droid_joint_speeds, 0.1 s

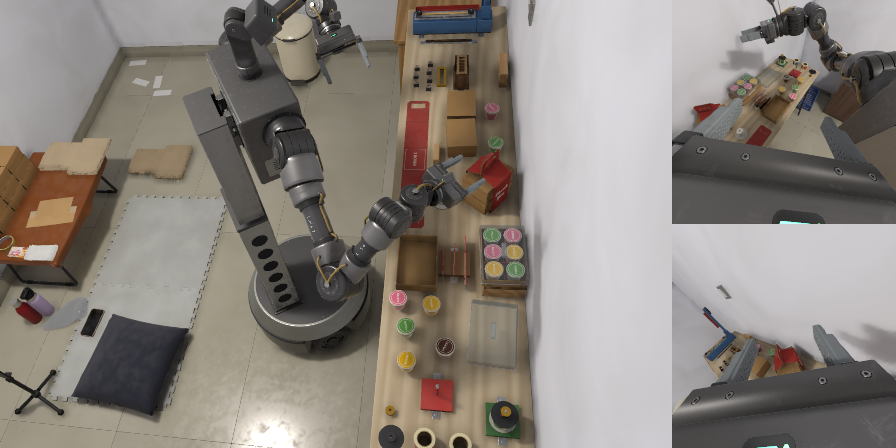R joints -16 59 59 126 -61 -3 -79, 466 -516 1275, 94 25 -21, 20 -95 -22, 78. L joints 101 14 -52 133 -61 1 -57, 311 -98 1378, -3 -87 -50, -99 10 -11, 110. Torso joints 848. Camera -107 -1326 2461, 13 57 -81, 91 -39 -13

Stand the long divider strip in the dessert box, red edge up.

[-0.24, -0.07, -0.27, -0.71, -0.03, 0.67, -1.31, 0.37, -0.02, 0.01, 0.00, 0.02, 0.00, -0.01, -0.01, 0.00, 0.007]
